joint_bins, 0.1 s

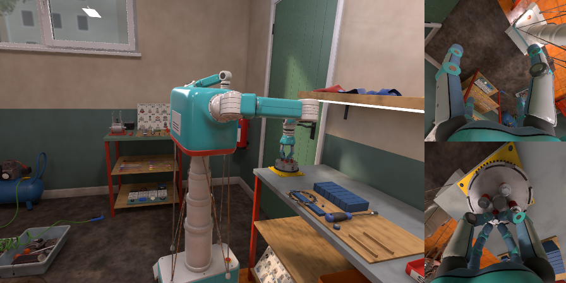R joints 83 36 -86 88 -91 75 -28, 479 -113 99, 0 0 -100, 10 -99 0, 15, tips 0 -14 123, 15 0 123, 0 15 123, -15 0 123. L joints 52 93 -20 129 -65 106 -34, 299 363 330, 0 0 -100, 0 -100 0, 126, tips 0 73 123, 73 0 123, 0 -73 123, -73 0 123. Torso joints 469. Base. Camera -366 -1096 482, 36 90 -24, 93 -36 3

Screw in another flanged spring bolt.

128 128 128 128 128 128 128 29 128 130 128 127 128 128 128 126 127 130 128 128 128 128 128 128 128 128 128 255 128 128 128 128 128 128 128 128 128 128 128 128 128 128 128 128
